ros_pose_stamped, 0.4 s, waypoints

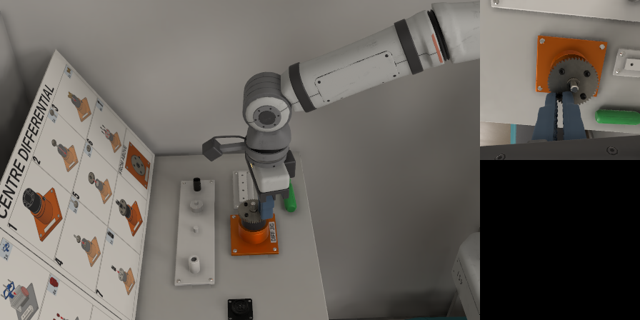R 562 -23 79, 0 0 -100, 21 -98 0, 6. Base. Camera 595 675 794, 1 -76 -65, -100 0 -2
pose: {position: {x: 0.5615, y: -0.0232, z: 0.0787}, orientation: {x: -0.994, y: -0.105, z: -0.001, w: 0.001}}
gripper: {position: 0.0057}
base: {forward: 0.0000, left: 0.0000, turn_left: 0.000}

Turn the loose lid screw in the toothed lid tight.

pose: {position: {x: 0.5624, y: -0.0187, z: 0.0784}, orientation: {x: -0.967, y: 0.255, z: -0.001, w: 0.000}}
gripper: {position: 0.0003}
base: {forward: 0.0001, left: 0.0000, turn_left: 0.000}
